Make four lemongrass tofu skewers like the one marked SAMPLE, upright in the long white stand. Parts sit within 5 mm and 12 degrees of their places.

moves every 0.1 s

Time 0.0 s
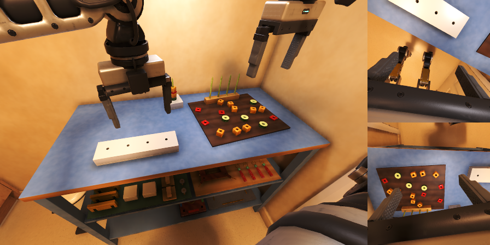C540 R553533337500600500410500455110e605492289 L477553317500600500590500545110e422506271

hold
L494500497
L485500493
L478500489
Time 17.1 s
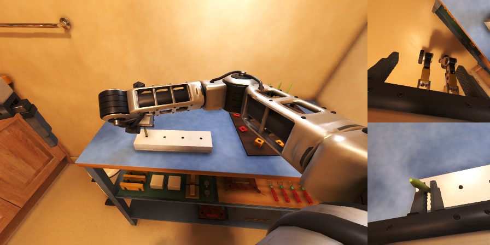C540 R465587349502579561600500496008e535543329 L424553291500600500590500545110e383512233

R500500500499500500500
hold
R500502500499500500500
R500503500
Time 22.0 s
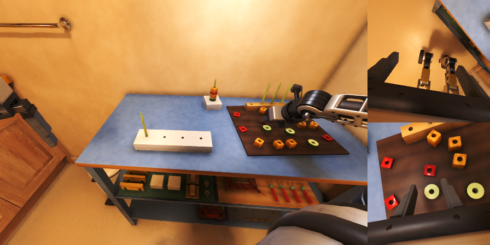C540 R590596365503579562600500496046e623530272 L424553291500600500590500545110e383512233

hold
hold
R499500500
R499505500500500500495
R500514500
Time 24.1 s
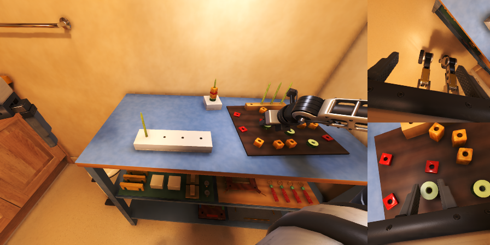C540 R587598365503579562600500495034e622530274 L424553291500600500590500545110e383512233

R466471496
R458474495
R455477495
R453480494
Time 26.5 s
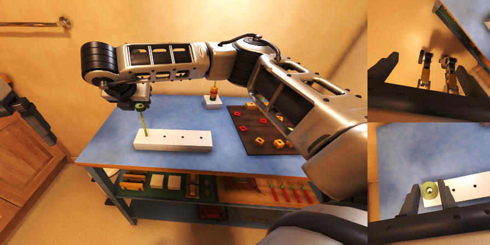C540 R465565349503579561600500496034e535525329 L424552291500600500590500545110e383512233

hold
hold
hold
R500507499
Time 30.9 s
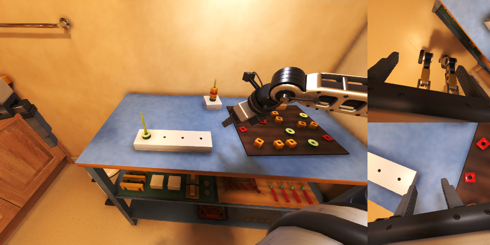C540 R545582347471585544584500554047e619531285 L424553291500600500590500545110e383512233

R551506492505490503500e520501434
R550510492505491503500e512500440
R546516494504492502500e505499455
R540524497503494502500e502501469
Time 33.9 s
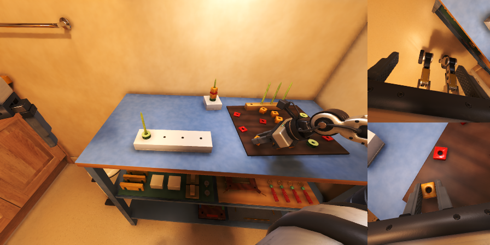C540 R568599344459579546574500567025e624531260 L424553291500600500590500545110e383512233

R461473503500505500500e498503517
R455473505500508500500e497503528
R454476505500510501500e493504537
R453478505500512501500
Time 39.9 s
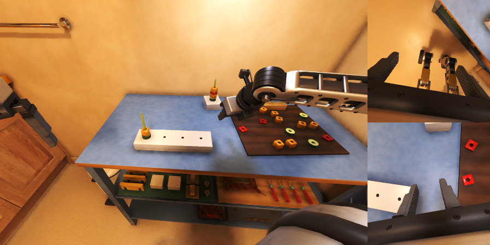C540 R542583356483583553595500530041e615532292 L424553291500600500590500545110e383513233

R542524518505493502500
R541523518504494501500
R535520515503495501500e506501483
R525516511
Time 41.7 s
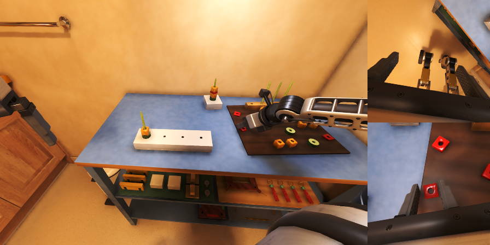C540 R564602365478579557593500536036e620531283 L424552291500600500590500545110e383512233

R500510500
hold
R500500500
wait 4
R501500501
hold
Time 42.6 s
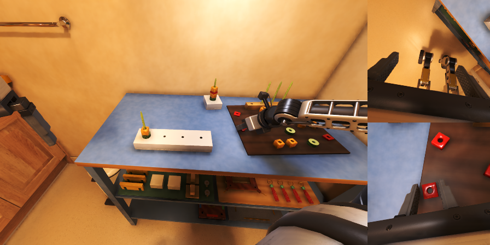C540 R564604365478579557594500535036e619531284 L424552291500600500590500545110e383512233

hold
hold
R500500500500500500497
R500500500500500500496
hold
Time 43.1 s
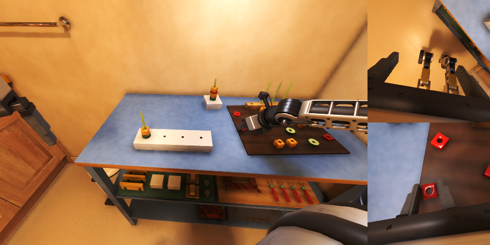C540 R564604365478579557594500535032e619531284 L424552291500600500590500545110e383512233

R500500500500500500497
hold
R500500500500500500497
hold
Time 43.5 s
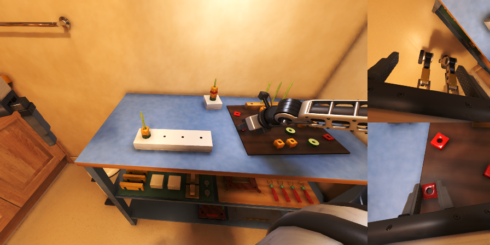C540 R564604365478579557594500535027e619531284 L424552291500600500590500545110e383512233

hold
R498494499
R495483499
R487474498500501500500
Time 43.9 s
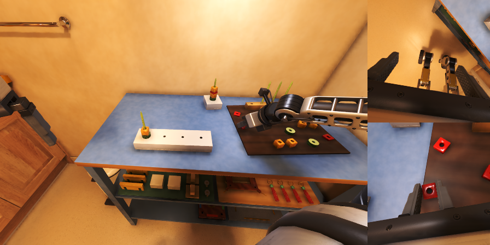C540 R562599365478579557594500535027e620531283 L424552291500600500590500545110e383512233

R475469496500502500500
R465469495500503500500
R459472494500505500500
R456476494500506500500
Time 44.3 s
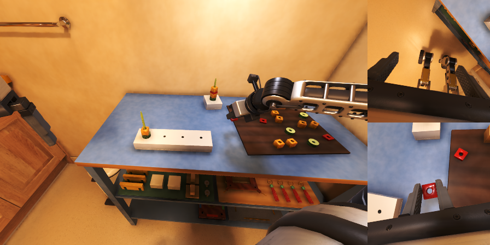C540 R546586362482579559596500529027e617532289 L424552291500600500590500545110e383512233

R455479493500506500500e478498538
R454481493500506500500e472494542 Le500497500
R453483493500507500500e465493544
R453483493500507500500e458493543
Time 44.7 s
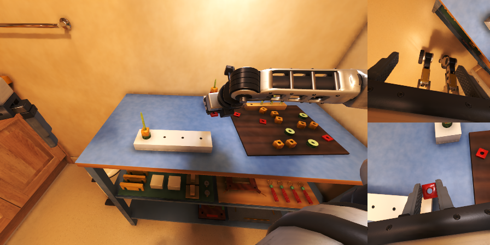C540 R526578359488579560598500520027e605531307 L424553291500600500590500545110e383513233

R452485492500507500500
R452486492500508500500
R452488492500507500500
R452488492500507500500
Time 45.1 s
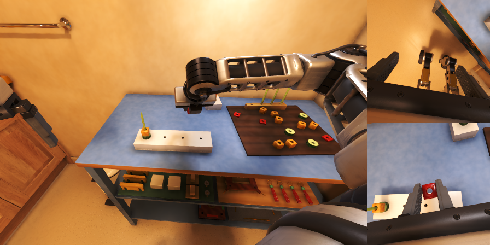C540 R504572355495579561600500508027e582528323 L424553291500600500590500545110e383512233

R451489492500507501500e441489520
R450490492500506501500
R451490492500505500500
R452492492500504500500
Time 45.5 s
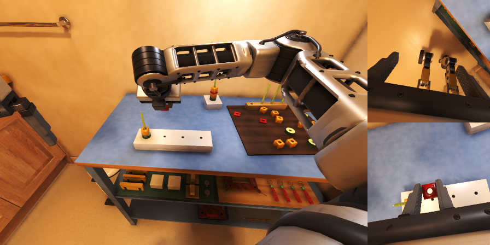C540 R482567352501579561600500499027e556523330 L424552291500600500590500545110e383512233

R453494492500504500500
R459496493
R469498495
R481499497
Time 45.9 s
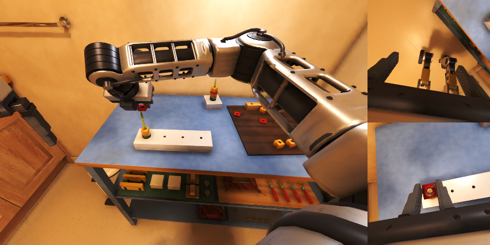C540 R466565349503579561600500496027e537522329 L424552291500600500590500545110e383512233

R492500499
hold
hold
hold
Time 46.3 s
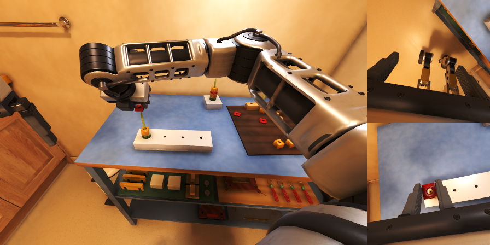C540 R465565349502579561600500496027e535523329 L424552291500600500590500545110e383512233

R500506500
R500514500
R500524500
R500531500
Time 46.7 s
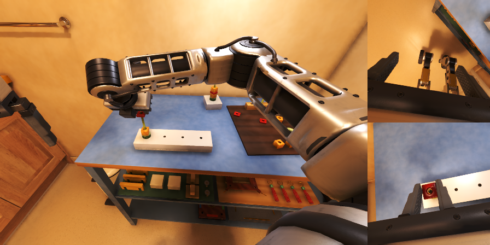C540 R465573349503579561600500496027e535526329 L424552291500600500590500545110e383512233

R500534500
R500533500
R500525500
R499516500
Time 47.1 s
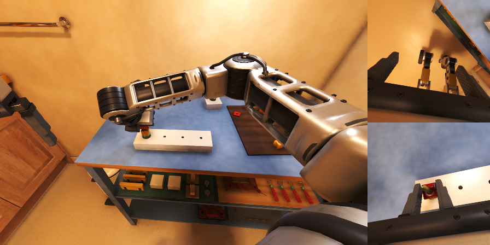C540 R465586349502579561600500496027e534533329 L424552291500600500590500545110e383512233

R499508500
R500503499
hold
hold
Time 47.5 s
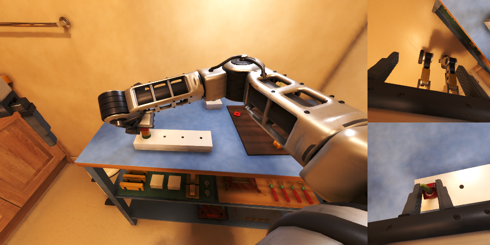C540 R465587349502579561600500496027e534534329 L424552291500600500590500545110e383512233

R500500500500500500516
hold
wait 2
R500499499
R500495489
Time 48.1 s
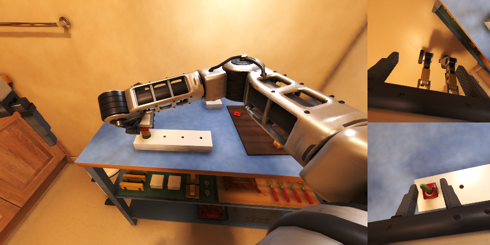C540 R465587349502579561600500496043e534534329 L424552291500600500590500545110e383512233

R501490478e498492500
R512489471
R527491470500499500500
R540498479500498500500
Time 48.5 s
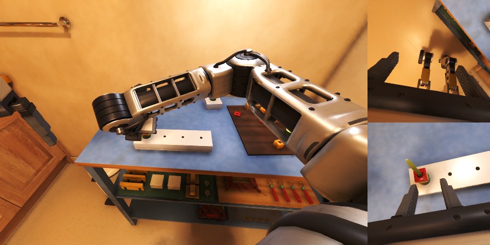C540 R471583337501579561600500497043e537531330 L424552291500600500590500545110e383512233

R549504491500497500500
R552509500499496499500
R552511505500496499500
R551510510500496500500e562498491
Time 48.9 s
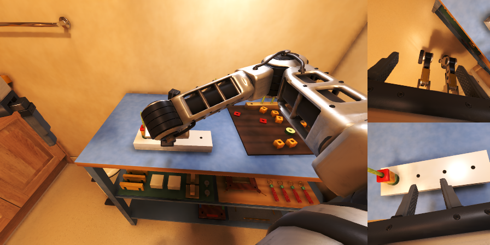C540 R493586336498579562600500503043e560532330 L424552291500600500590500545110e383512233

R551509513500496500500
R550506516500495499500
R550505517500495499500
R550505516500495500500
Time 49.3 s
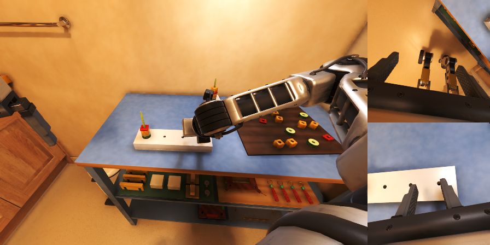C540 R515589343494579561599500510043e589532320 L424553291500600500590500545110e383512233

R550505514500495500500
R551505511500495500500
R552505506500495500500
R553504501500495500500
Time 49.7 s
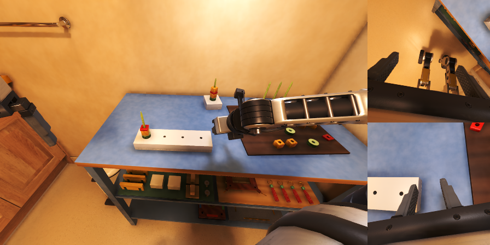C540 R538591347488579560598500519043e613533296 L424552291500600500590500545110e383512233

R553502496500495499500
R553500492500496499500
R552499489500496500500e515496431
R552499489500496500500e509495436
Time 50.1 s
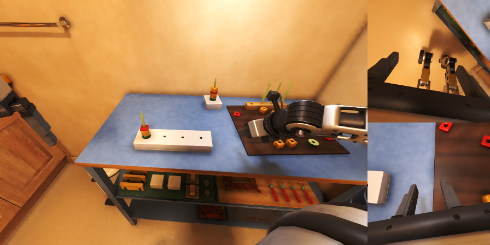C540 R561592344484579559597500525043e624532266 L424553291500600500590500545110e383512233

R552500490500497500500
R551503494500498499500
R548506499500498499500
R537508502
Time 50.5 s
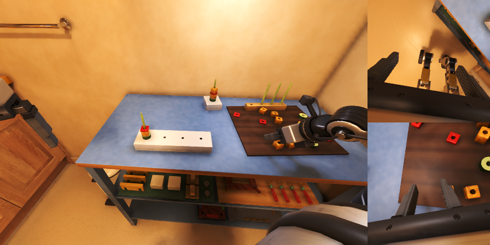C540 R583594342482579559596500529043e624526248 L424554291500600500590500545110e383513233

R525509503
R513507501
hold
hold
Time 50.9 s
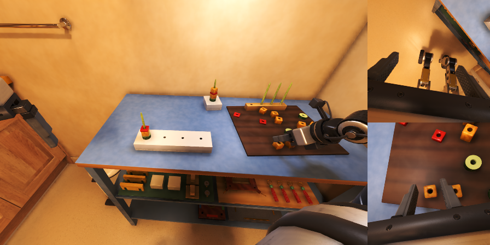C540 R590597342482579559596500529043e624524248 L424553291500600500590500545110e383513233

hold
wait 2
R499500500
hold
R499500500
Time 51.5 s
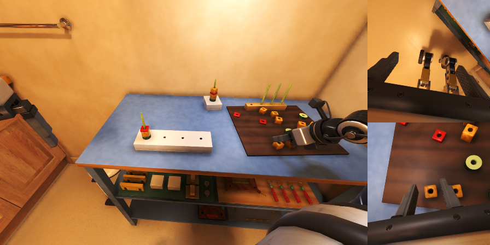C540 R590596342482579559596500529043e624524248 L424553291500600500590500545110e383513233

hold
hold
R500508500500503500491
R500516500500505500500
R500518500500504500500
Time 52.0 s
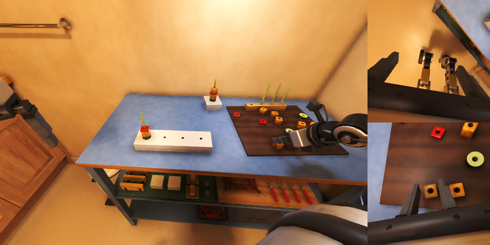C540 R590600342484579559597500526034e624526249 L424553291500600500590500545110e383513233

R501515501
R500509500
hold
hold
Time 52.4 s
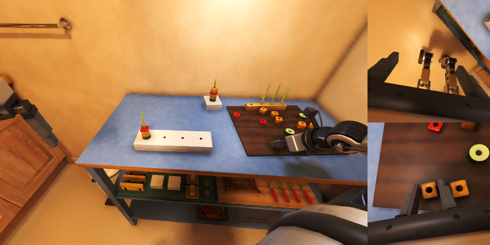C540 R590604342485579560597500524034e624528250 L424553291500600500590500545110e383513233

R501500500
R501500500500500500497
hold
R500500500
R500500500500500500497
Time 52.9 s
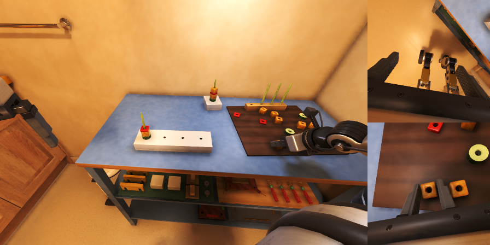C540 R590604342485579560597500524031e624528250 L424553291500600500590500545110e383513233

hold
R500500500500500500497
hold
hold
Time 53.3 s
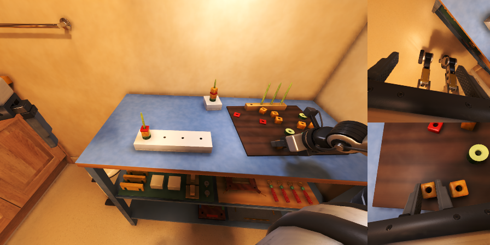C540 R590604342485579560597500524026e624528250 L424553291500600500590500545110e383513233

R499498500
R495489500
R489479502
R477473507
